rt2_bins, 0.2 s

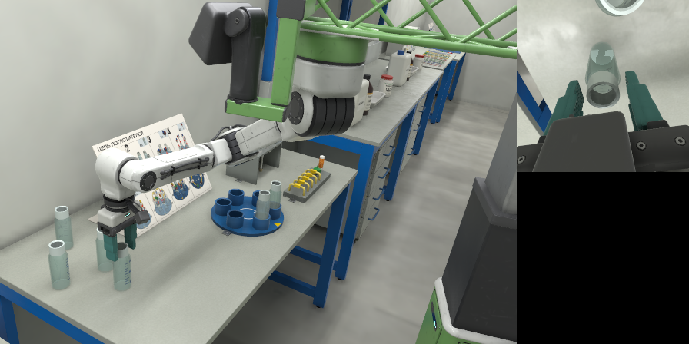R 752 55 917, 0 0 -100, -26 -97 0, 52. Base. Camera 274 870 1583, 17 -89 -42, -97 -23 10

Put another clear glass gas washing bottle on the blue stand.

0 128 128 128 128 128 128 179 128 128 128
